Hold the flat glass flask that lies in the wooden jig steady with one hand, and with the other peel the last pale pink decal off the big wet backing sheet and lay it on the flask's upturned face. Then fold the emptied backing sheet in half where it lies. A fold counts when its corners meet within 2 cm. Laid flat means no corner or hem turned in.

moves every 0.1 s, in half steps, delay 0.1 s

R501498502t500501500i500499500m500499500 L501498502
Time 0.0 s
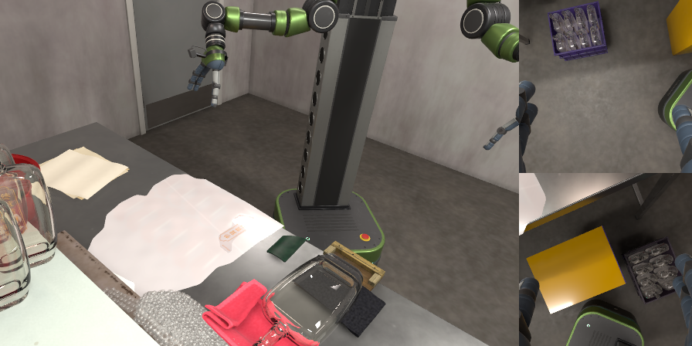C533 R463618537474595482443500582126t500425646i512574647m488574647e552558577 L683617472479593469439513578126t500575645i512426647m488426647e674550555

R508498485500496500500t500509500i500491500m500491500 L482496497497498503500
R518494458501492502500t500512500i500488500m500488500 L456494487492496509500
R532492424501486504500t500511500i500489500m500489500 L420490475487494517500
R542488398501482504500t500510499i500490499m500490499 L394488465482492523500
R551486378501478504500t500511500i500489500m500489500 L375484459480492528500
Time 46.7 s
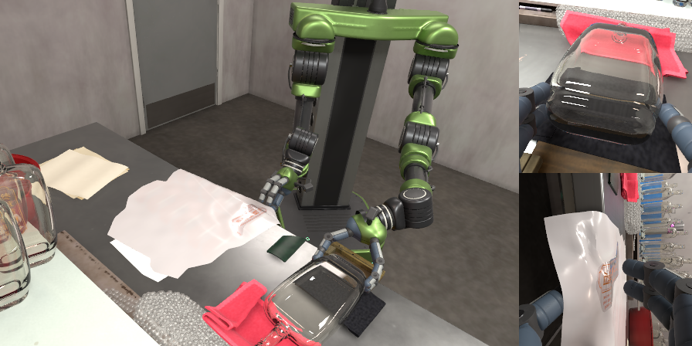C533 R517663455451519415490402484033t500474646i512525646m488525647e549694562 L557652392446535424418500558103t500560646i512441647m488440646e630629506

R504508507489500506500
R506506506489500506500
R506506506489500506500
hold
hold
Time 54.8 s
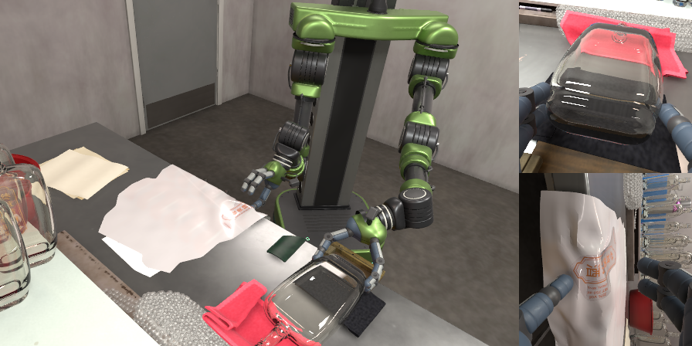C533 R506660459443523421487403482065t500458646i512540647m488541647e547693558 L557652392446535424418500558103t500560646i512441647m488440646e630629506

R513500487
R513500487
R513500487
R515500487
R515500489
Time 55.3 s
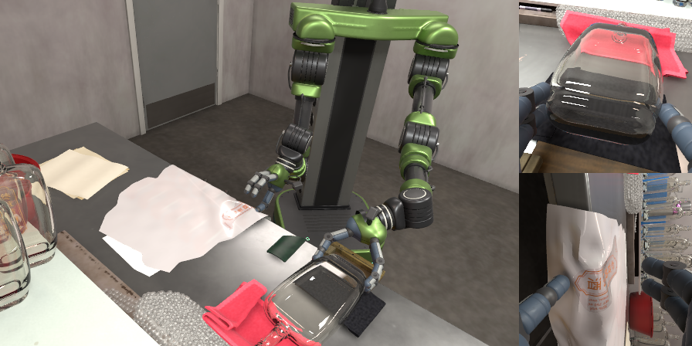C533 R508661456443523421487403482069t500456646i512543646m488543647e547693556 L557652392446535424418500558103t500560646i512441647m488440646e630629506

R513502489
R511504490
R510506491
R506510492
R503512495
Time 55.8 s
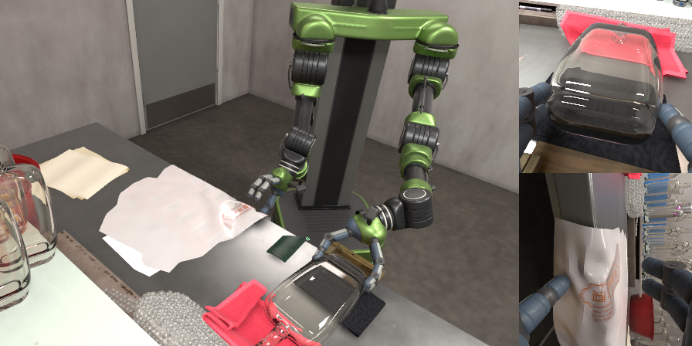C533 R510662453443523421487403482069t500456646i512543646m488543647e548692555 L557652392446535424418500558103t500560646i512441647m488440646e630629506

R501514497
R501516497
R501518497
R501518497
R501516497
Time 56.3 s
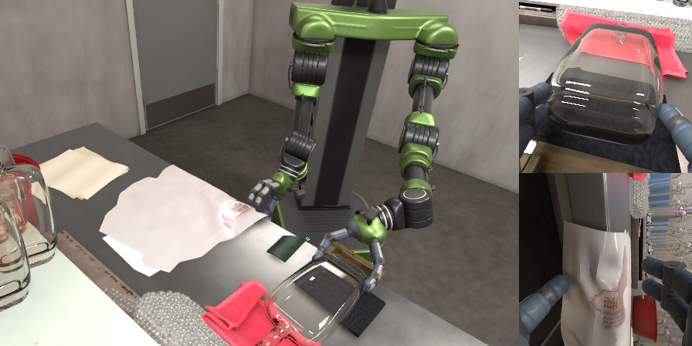C533 R511665452443523421487403482069t500456646i512543646m488543647e548693557 L557652392446535424418500558103t500560646i512441647m488440646e630629506

R500516500
R499516498
R499514498
R500510500
hold
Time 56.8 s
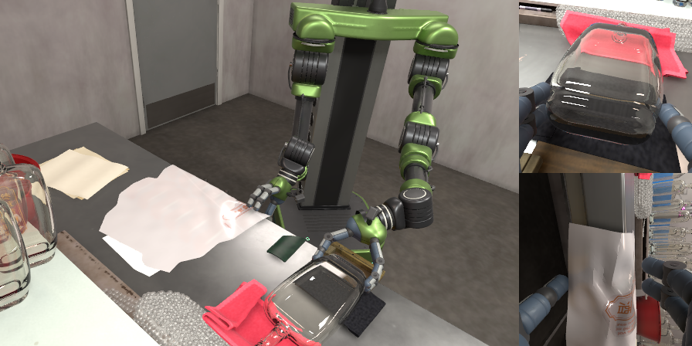C533 R510669451443522421487403482069t500456646i512543646m488543647e548693559 L557652392446535424418500558103t500560646i512441647m488440646e630629506

hold
hold
R503498501
hold
hold
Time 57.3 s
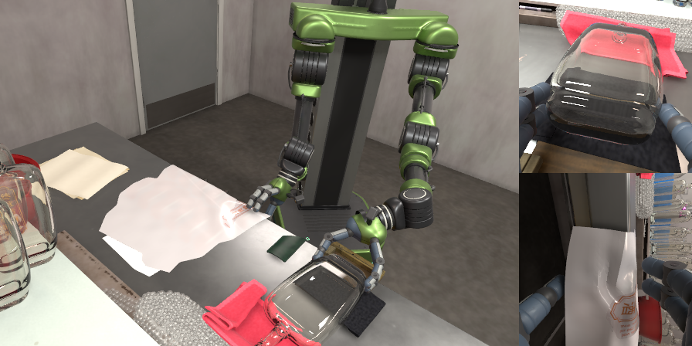C533 R510669452443523421487403482069t500456646i512543646m488543647e548693559 L557652392446535424418500558103t500560646i512441647m488440646e630629506

hold
hold
hold
R496498499t500496500i500504500m500504500
R489500497t500487500i500513500m500513500
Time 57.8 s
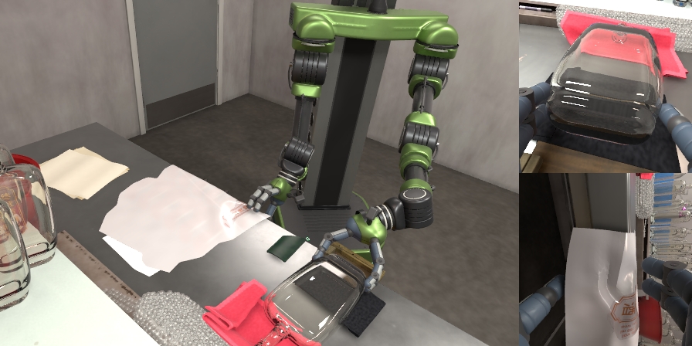C533 R510669452443523421487403482070t500456646i512543646m488543647e548693559 L557652392446535424418500558103t500560646i512441647m488440646e630629506

R484500497
R484500497
R484502497i500504500
R482504495
R482508495
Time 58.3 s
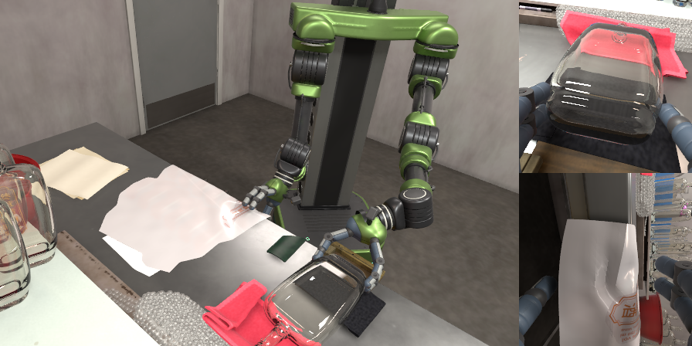C533 R507670451443522421487403482095t500444646i512555646m488555647e548693559 L557652392446535424418500558103t500560646i512441647m488440646e630629506

R484510495
R486514496
R489516497
R491518499
R496518499
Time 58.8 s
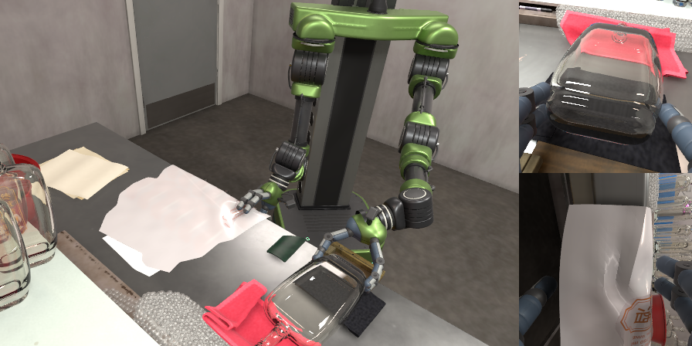C533 R504672449443522421487403482095t500443646i512556647m488555647e547693559 L557652392446535424418500558103t500560646i512441647m488440646e630629506

R498514501
R501512502
R501506502
hold
hold
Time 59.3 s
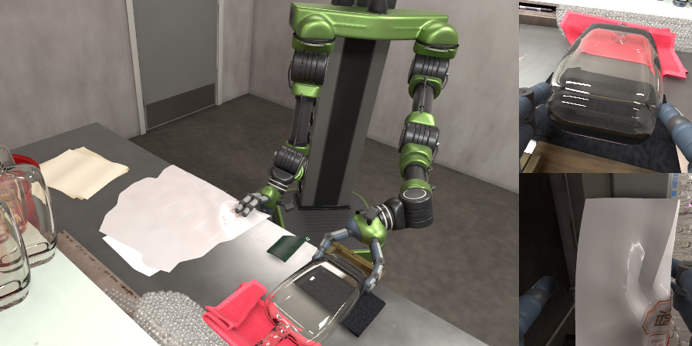C533 R503675449443522421487403482097t500443646i512558646m488558646e547694561 L557652392446535424418500558103t500560646i512441647m488440646e630629506

Ri500497501
Rm500496501
Ri500496501
R503500501
R512500505i500495500m500495500
R524500509
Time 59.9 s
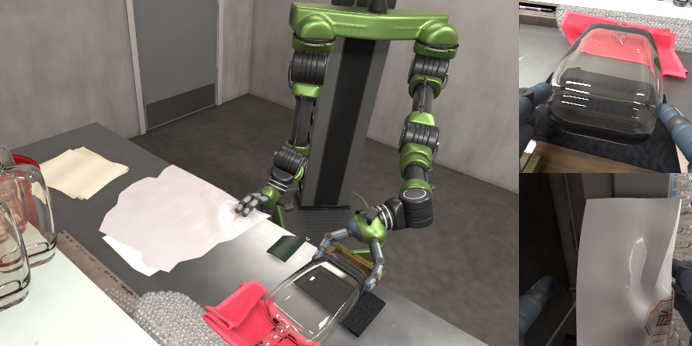C533 R503675449443522421487402482098t500443646i512558647m488558647e547694561 L557652392446535424418500558103t500560646i512441647m488440646e630629506

R533500510i500495500m500494500
R536500514i500494501
R536502514m500494501
R535502512m500494501
R526502508
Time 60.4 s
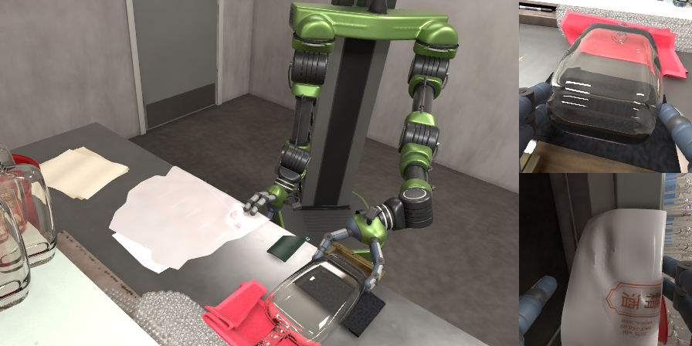C533 R509675451443522421487402482097t500443646i512557646m488557646e548694563 L557652392446535424418500558103t500560646i512441647m488440646e630629506

Ri500494501m500493501 L501498502
hold
R503502503i500494501m500493501
hold
Ri500493500m500493501
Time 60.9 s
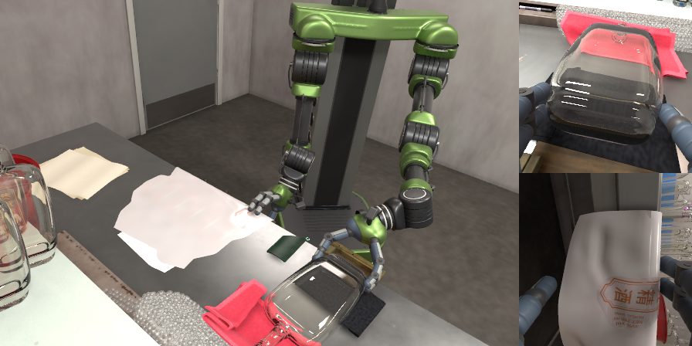C533 R512675452443522421487402482096t500443646i512557647m488557646e549694564 L557652392446535424418500558103t500560646i512441647m488440646e630629506

Rm500492501
hold
hold
hold
R502494508500496500500t500505500i500496501m500496501
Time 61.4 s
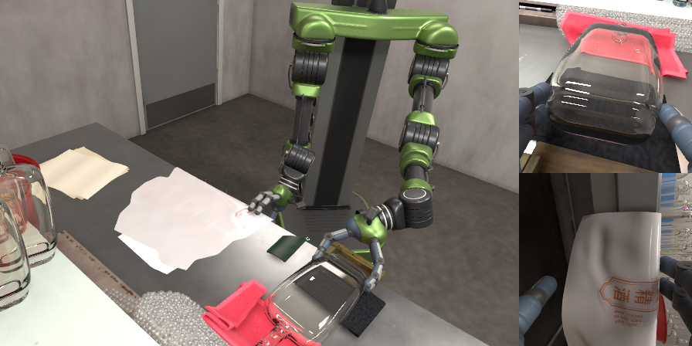C533 R512675452443522421487402482096t500443646i512556646m488557646e549694564 L557652392446535424418500558103t500560646i512441647m488440646e630629506

R505488515496492501500t500512500i500498501m500499501
R511488528493492504500i500499500m500499500
R517492539488496508500t500511500
R520492542487498511500t500501500i500497500m500498500
R519490540485500511500t500505499i500492500m500493500
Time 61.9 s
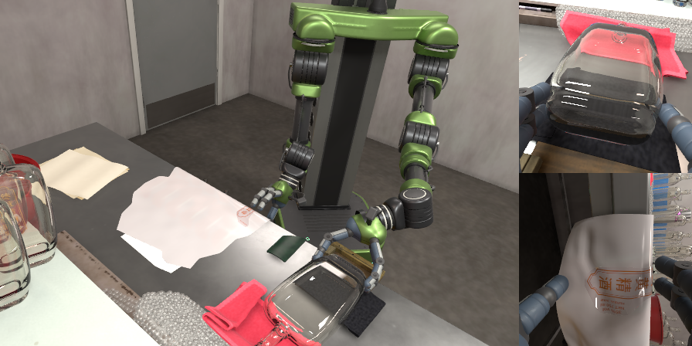C533 R513674456445518418490402486082t500456646i512555646m488555647e550695569 L557652392446535424418500558103t500560646i512441647m488440646e630629506

R514484529484500509500t500504500
R507480516484500509500t500505500i500488500m500489500
R498482501486500509500i500489500m500488500
R490488489488500508500t500503500i500498500m500499500
R482498478490500508500t500507499i500497500m500497500
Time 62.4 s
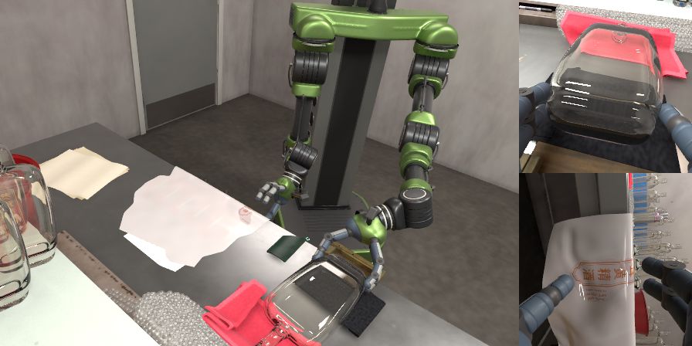C533 R515671460444505417497400496064t500461646i512541647m488542647e551695579 L557652392446535424418500558103t500560646i512441647m488440646e630628506

R477504474491500505500t500501500i500499500
R476506470495500504500t500503500i500495500m500495500
R475502468t500496501i500497500m500495500
R477496469t500497500
R478490471m500498500
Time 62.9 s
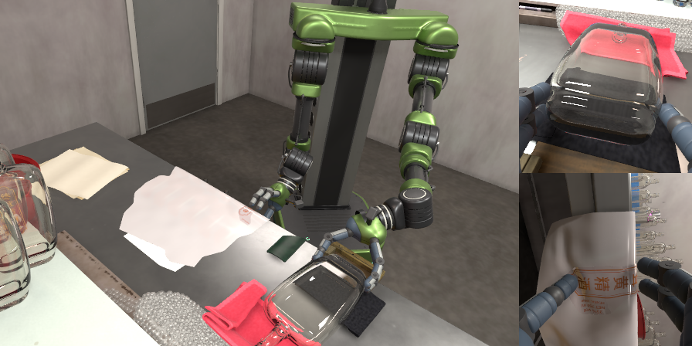C533 R510671454444500417500400500058t500463646i512538647m488539647e550695576 L557652392446535424418500558103t500560646i512441647m488440646e630629506

R479480475
R483478480
R489480487
hold
hold
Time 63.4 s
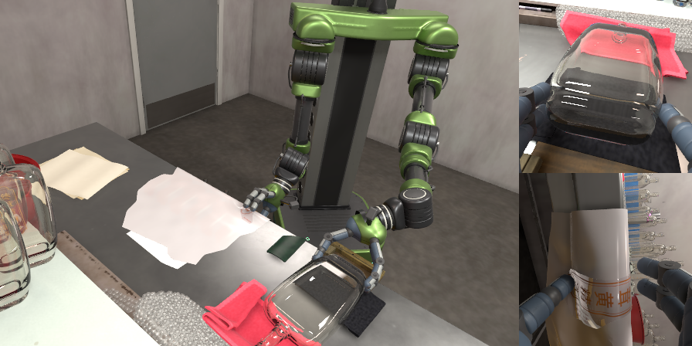C533 R507668449444500417500400500060t500461645i512538647m488538647e549695569 L557652392446535424418500558103t500560646i512441647m488440646e630629506

hold
hold
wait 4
R500508500t500498500i500502500m500502500
R500516500t500491500i500509500m500509500
R500524500
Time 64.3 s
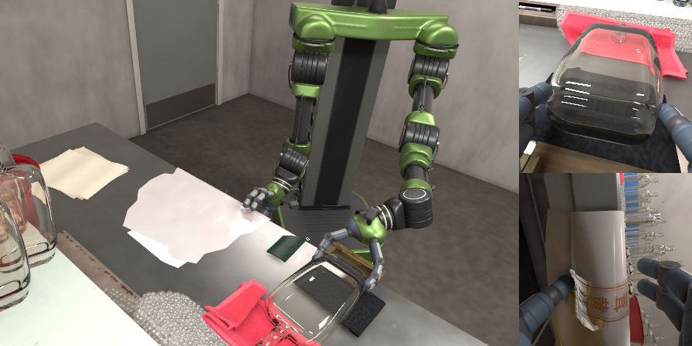C533 R507668449444500417500400500060t500461645i512538647m488538647e549695569 L557652392446535424418500558103t500560646i512441647m488440646e630629506

R501526502
R501522502
R500518500 Lt500490502m500510502
R500510500
R500506500
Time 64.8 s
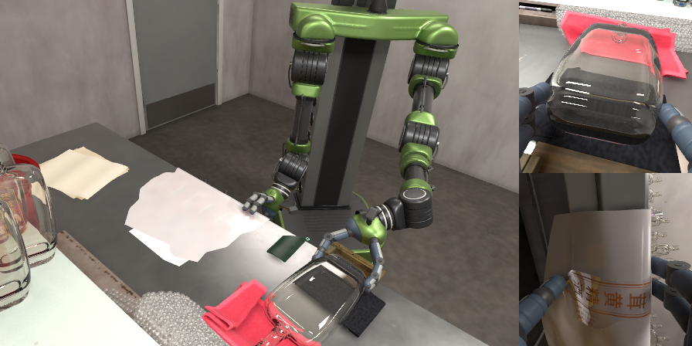C533 R506673449444500417500400500077t500452645i512547647m488547647e550695571 L557652392446535424418500558103t500560646i512441647m488440646e630629506

hold
Ri500499500
Rm500498500
R501500502i500498500
Ri500497500m500497500
hold
Rt500495500i500502500m500501500
R501502502m500502500
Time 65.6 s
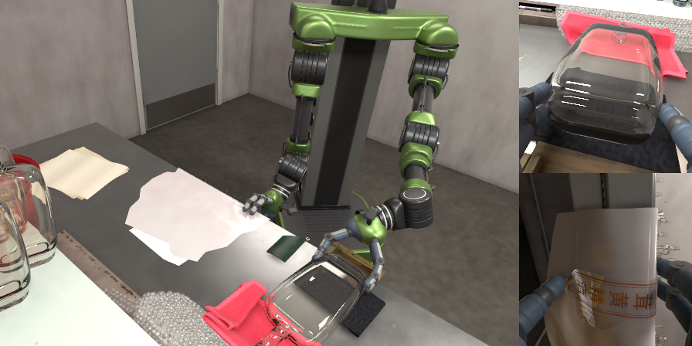C533 R506674449444500417500400500080t500452645i512549647m488549647e550695571 L557652392446535424418500558103t500560646i512441647m488440647e630629506

R501504502i500503500m500502500
R501506502
Rm500501500
hold
Rm500499500
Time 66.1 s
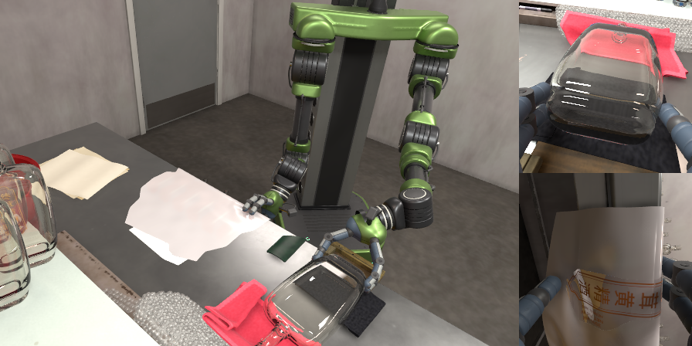C533 R506675449444500417500400500089t500447645i512553646m488553646e550695572 L557652392446535424418500558103t500560646i512441647m488440647e630629506

Rm500498500
Ri500498500m500497500
Ri500497500
R502498499502500499500m500496500
R504498499510502492500i500496501
R505496496522504484500m500496500
R504494494529506480500
R505494490532506477500i500496500m500495500
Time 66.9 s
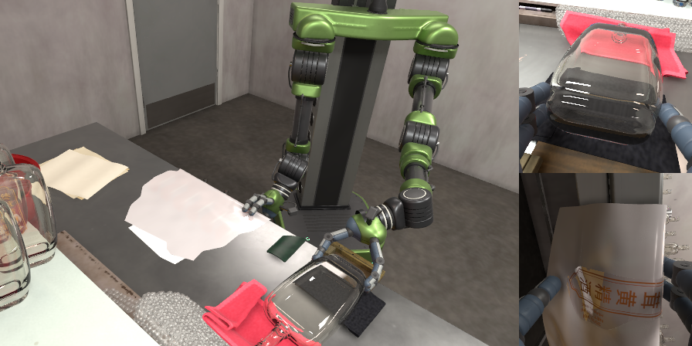C533 R506675449443508418495400494089t500447645i512553647m488553646e549695569 L557652392446535424418500558103t500560646i512441647m488440647e630628506

R503494484532504477500i500495500m500495501
R501492477531502477500m500494501
R497492472529500480500i500494500
R496492470526500483500m500493501
R494494470522500484500m500493501
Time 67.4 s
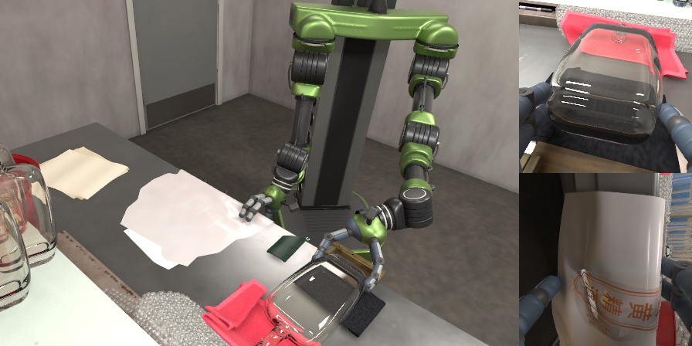C533 R507674445445532423481405474089t500447645i512553646m488553646e546692552 L557652392446535424418500558103t500560646i512441647m488440647e630628506

R494496470519500487500i500494501m500493501
R492498469515498489500i500494501m500493501
R493498471514498491500
R495500478510500492500i500493501m500492501
hold
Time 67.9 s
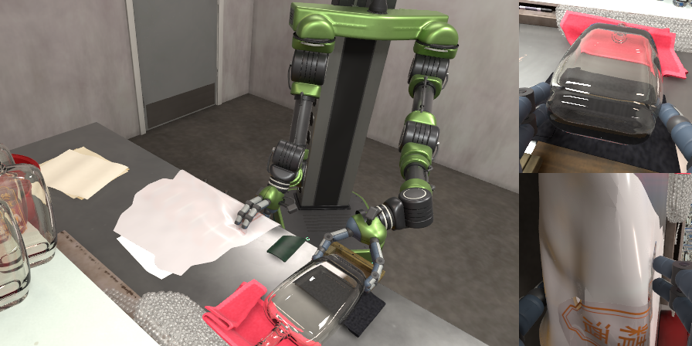C533 R505673439448544427474410464088t500447645i512553647m488553646e543687540 L557652392446535424418500558103t500560646i512441647m488440647e630629506

hold
Ri500493500
hold
Rm500492501
hold
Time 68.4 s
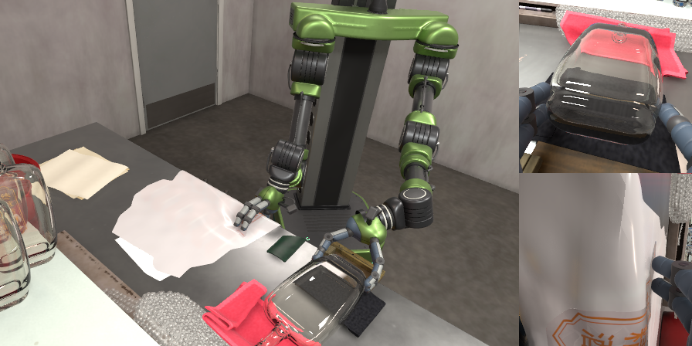C533 R505672438448546428473411463087t500447645i512552647m488552647e542686537 L557652392446535424418500558103t500560646i512441647m488440647e630629506

hold
hold
hold
hold
hold
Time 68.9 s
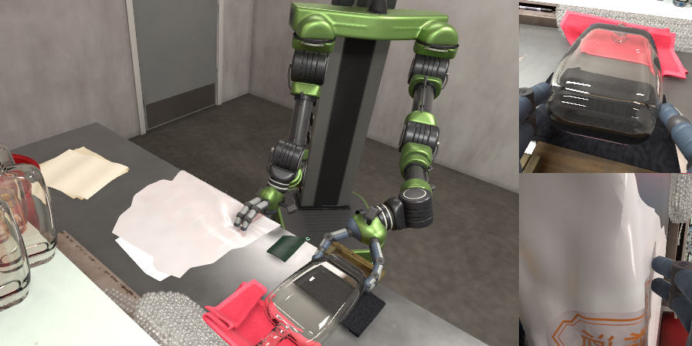C533 R505672438448546428473411463087t500447645i512552647m488552647e542686537 L557652392446535424418500558103t500560646i512441647m488440647e630629506

hold
R494498519493498504500
R485494543487496511500
R473494572480494515500
R468498590476490516500m500494500
R467502593476490516500i500498500
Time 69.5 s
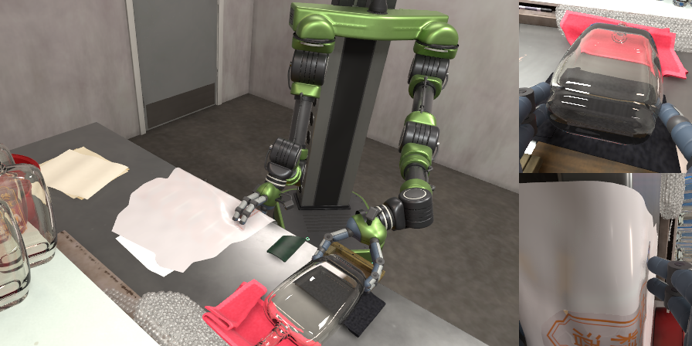C533 R502672444447538424478407469083t500447645i512547647m488547647e543689544 L557652392446536424418500558103t500561646i512441647m488440647e630629506

R471504585478490516500i500503500m500499499
R480508568485494511500i500505500
R486514549m500501500
R490514526m500502500
R490512509503500497500m500501500
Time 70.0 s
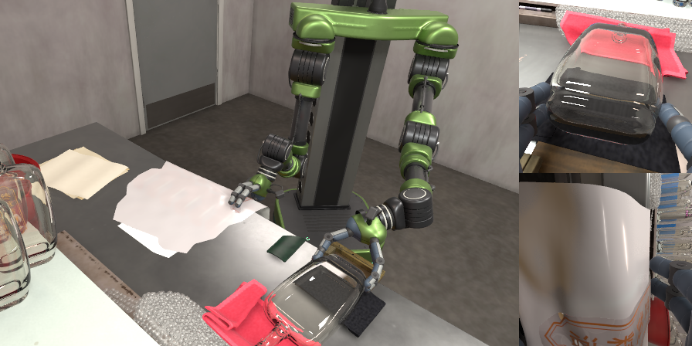C533 R498673458449524417487403479085t500447645i512550647m488549647e546694565 L557652392446535424418500558103t500560646i512441647m488440647e630629506

R492506494507500496500i500501500m500499500
R491502484510500492500
R491500480512500492500i500498500
R491498478512500492500
R492498475511500494500i500496500m500495501
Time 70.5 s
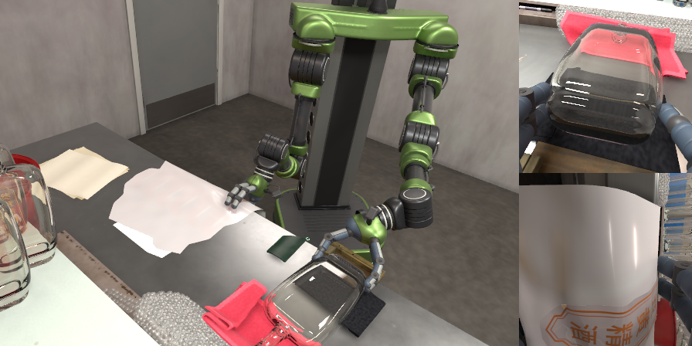C533 R496674457450530419484404475089t500447645i512554646m488554646e545694563 L557652392446535424418500558103t500560646i512441647m488440647e630628506

R492498475511500494500m500494501
R492498475509500495500
R492500475509500495500i500495500m500494501
R490500476509500495500m500493501
R491500478i500495500
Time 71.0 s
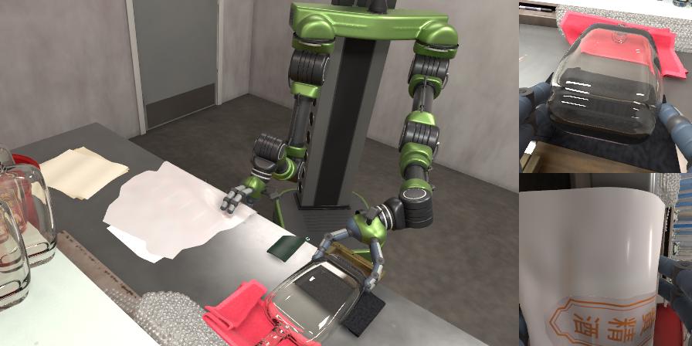C533 R494673452451536420481407470089t500447645i512553646m488553646e542692554 L557652392446535424418500558103t500560646i512441647m488440647e630629506

R494500483505500496500i500494501
Rm500493501
Ri500494501m500492501
hold
Ri500494501
Rm500492501
Ri500494500
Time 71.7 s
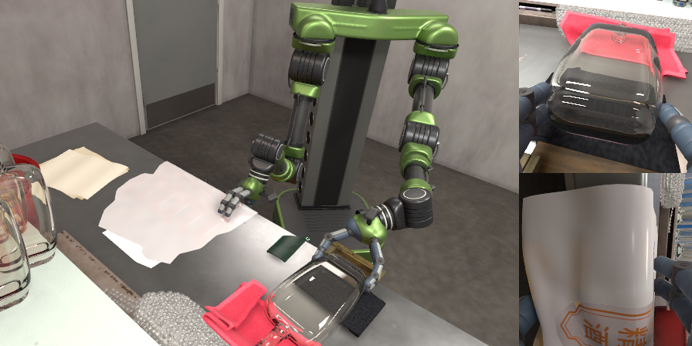C533 R493673450451538421480407468088t500447645i512552647m488552647e540691550 L557652392446535424418500558103t500560646i512441647m488440647e630628506

Ri500493500
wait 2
R509506495t500497500i500496501m500494501
R517508488t500489500i500506501m500504501
R525510481t500484501i500514502m500513502
R529510478t500485500i500517500m500515501
R529506478502500499500m500513500
R527506481i500505499m500506499
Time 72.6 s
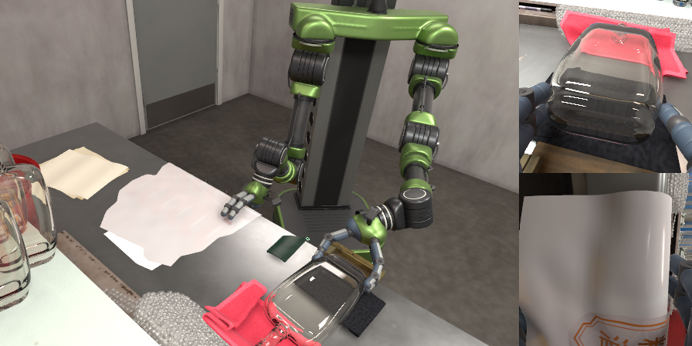C533 R496675447452539422479408467119t500431646i512568648m488567648e541690549 L557652392446536424418500558103t500560646i512441647m488440647e630629506

R527506481i500501499m500502499
R527506481m500500499
R527506481m500500499
R528504482
R528506482
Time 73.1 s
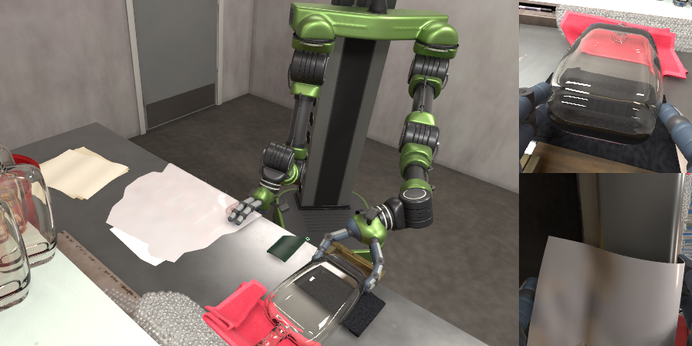C533 R502676443452539422479408467124t500429646i512570647m488570647e542690547 L557652392446536424418500558103t500560646i512441647m488440647e630629506

R527506481
R527506481
R525504481
R519502487
Ri500498501m500498501
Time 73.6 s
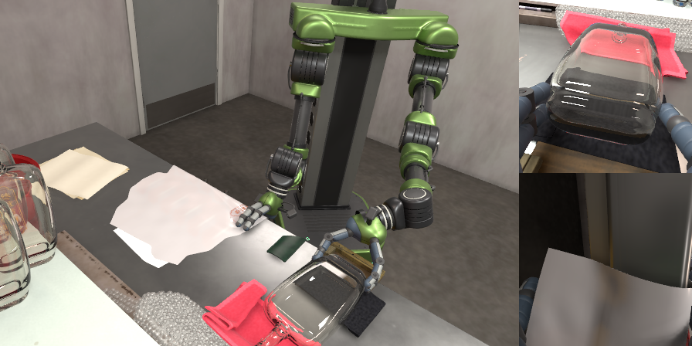C533 R507678439451539422479408467126t500429646i512572646m488572646e544689546 L557652392446535424418500558103t500560646i512441647m488440647e630629506

R506500498i500497501m500497501
Rm500496501
Ri500496501
Rm500495502
Ri500495502
Rm500495502
hold
R501502502m500494502
